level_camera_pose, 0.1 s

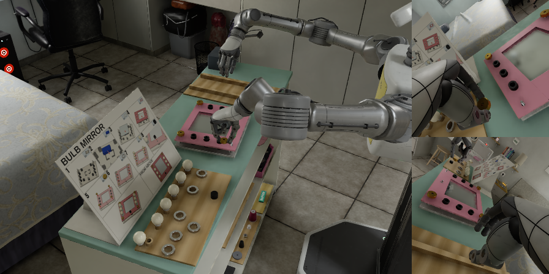R 93 792 1571, -10 98 -14, -57 -17 -80, 36, tips 14 25 134, 26 77 135, 7 77 135, -11 43 72. L 55 811 1111, -1 100 -1, 95 0 -30, 12, tips 15 -30 134, 17 -68 135, 7 -48 68, -11 -46 61. Base. Camera 1740, 0 59 81, 100 1 0
R523698643490598486443483420036t500500500i500500500m500500500r500500500 L514703528499600499595500470012t500500500i500500500m500500500r500500500 B500500500

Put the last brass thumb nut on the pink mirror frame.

Ri500501500 L520706538500600500591500458000t501489497i501510497r500501500
